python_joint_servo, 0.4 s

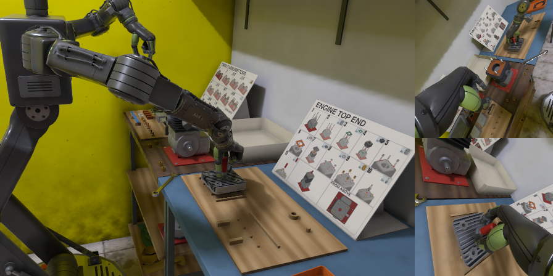R joints 85 58 -115 85 114 -26 -35, 528 -296 67, 1 2 -100, 73 69 2, 40, tips 15 20 124, 24 74 125, 6 74 125, -10 40 66, -21 39 60. L joints 97 58 -68 135 87 -80 45, 364 133 354, 0 0 -100, -82 57 0, 10, tips 15 -29 124, 16 -65 125, 7 -44 74, -10 -41 66, -22 -39 60. Torso joints 470. Base. Camera 102 -1226 559, 34 87 -35, 94 -35 4
right.servo_j([1.489, 1.017, -2.011, 1.478, 1.996, -0.446, -0.613])
right.gripper.move(0.040)
right.move_thumb(0.015, 0.020, 0.124)
right.move_index(0.024, 0.074, 0.125)
right.move_middle(0.006, 0.074, 0.125)
right.move_ring(-0.010, 0.040, 0.066)
right.move_little(-0.021, 0.039, 0.060)
left.servo_j([1.691, 1.007, -1.183, 2.354, 1.512, -1.405, 0.784])
left.gripper.move(0.010)
left.move_thumb(0.015, -0.029, 0.124)
left.move_index(0.016, -0.065, 0.125)
left.move_middle(0.007, -0.044, 0.074)
left.move_ring(-0.010, -0.041, 0.066)
left.move_little(-0.022, -0.039, 0.060)
torso.move(0.470)
base.move(0.000, 0.000, 0.000)

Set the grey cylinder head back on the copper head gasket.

right.servo_j([1.463, 1.010, -2.001, 1.463, 2.003, -0.434, -0.630])
right.gripper.move(0.038)
right.move_thumb(0.015, 0.022, 0.124)
right.move_index(0.023, 0.071, 0.125)
right.move_middle(0.006, 0.072, 0.125)
right.move_ring(-0.010, 0.041, 0.066)
left.move_index(0.015, -0.065, 0.125)
left.move_middle(0.006, -0.043, 0.074)
left.move_little(-0.021, -0.039, 0.060)
